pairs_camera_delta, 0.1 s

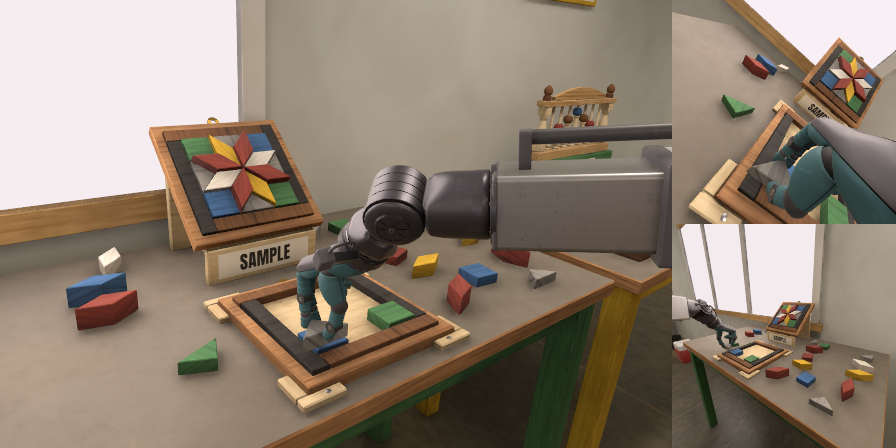R -24 136 694, -6 94 33, -60 -30 74, 26, tips 16 24 122, 24 64 123, 6 65 123, -8 28 65, -17 31 57. Base. Camera 1281, 5 -94 -34

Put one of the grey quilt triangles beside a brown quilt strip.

position x=+32 y=-9 z=+33 rotation rx=+0.0 ry=+0.9 rz=+0.6 grip=-15 thumb thumb_x=+1 thumb_y=+14 thumb_z=-4 index index_x=-1 index_y=-7 index_z=-1 middle middle_x=+0 middle_y=-7 middle_z=-2 ring ring_x=+0 ring_y=+0 ring_z=-1 little little_x=+0 little_y=+0 little_z=+0 | base forward=+0 left=+0 turn_left=+0.0
